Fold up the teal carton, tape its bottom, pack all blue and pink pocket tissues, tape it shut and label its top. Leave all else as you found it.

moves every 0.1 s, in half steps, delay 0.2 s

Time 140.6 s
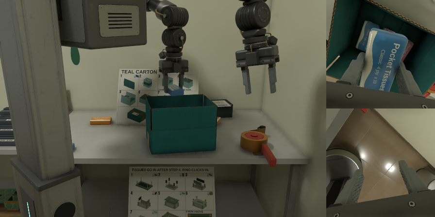C518 R568551459515598489577481440063e583453422 L506570541499600500595501531052e470473578

L503504497
hold
hold
hold
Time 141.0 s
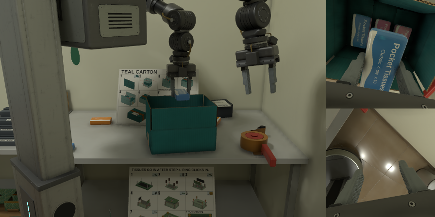C518 R568551459515598489577481440063e583453422 L514573536500600499599500512052e474475573

L500550500
L500600500
L498636499
L500632500502500499500
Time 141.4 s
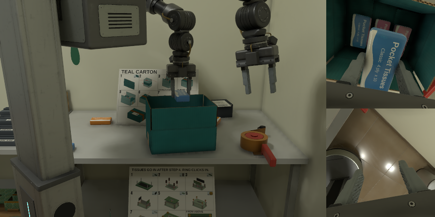C518 R568551459515598489577481440063e583453422 L514574536501600499599500512052e474477573

L498626501
L500614500
L500600500e488582462
L499584498499498498510e485572467
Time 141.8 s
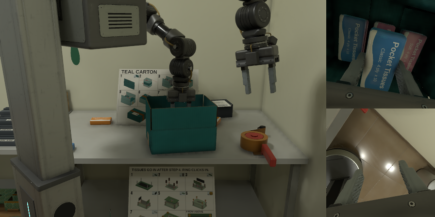C518 R568551459515598488577481440063e583453422 L514601536499600500599501512052e475496566

L500550500499498498508
L500522500
hold
L498494501
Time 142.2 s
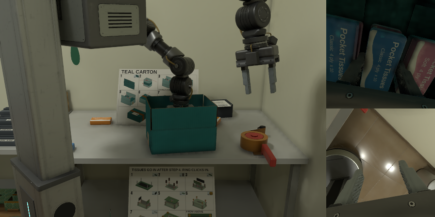C518 R568551459515598489577481440063e583453422 L514618536500600500599500513059e473509560

L498462501
L500424500
L500392500
L498376501
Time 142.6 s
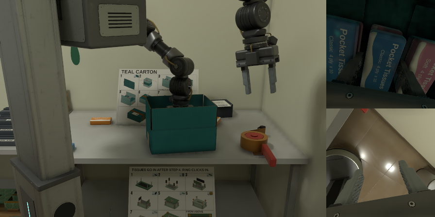C518 R568551459515598489577481440063e583453422 L514616536500600500599500513060e472508561

L496366499e505408542
L490364494496498501512
L471372485492496502500
L446388477486490504500
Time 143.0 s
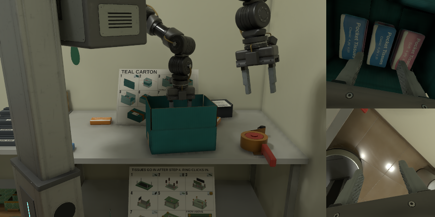C518 R568551459515598488577481440063e583453422 L513593536501600500599499513060e473493570

L415416466479484507500
L389440461474476511500e439488566
L366470461472470520500e430512564
L356490463474464525500e428528556
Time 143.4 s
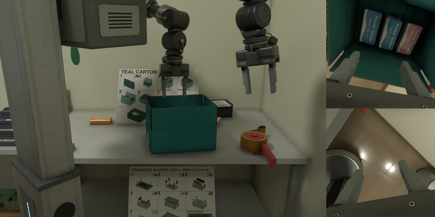C518 R568551459515598489577481440063e583453422 L505571532500600492598501519072e468481580

L351514468478460533500
L350530473485456537500
L352550479492454541500
L357560483499452544500
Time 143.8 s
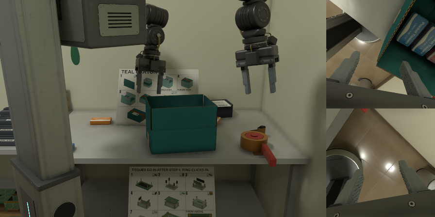C518 R568551459515598488577481440063e583453422 L478568525490596475590519539072e454485592

L360570487505452544500
L364572492513454540500
L367574495520456538500e449568495
L368574499526458535500e452566490
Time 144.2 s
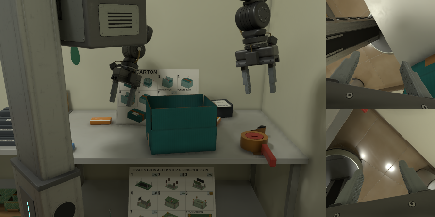C518 R568551459515598489577481440063e583453422 L451579522474591467565542564072e441499595

L369572503532460529500e454566483
L365570506539462523500
L368564508543464516500
L370558509545466507500
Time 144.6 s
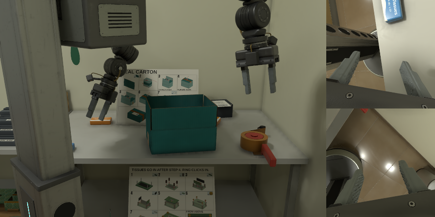C518 R568551459515598489577481440063e583453422 L425593521462588472533541585072e431512594

L387546509543470497500
L407534508539474492500
L435522505529482491500e488538470
L461512502519488493500e505522478
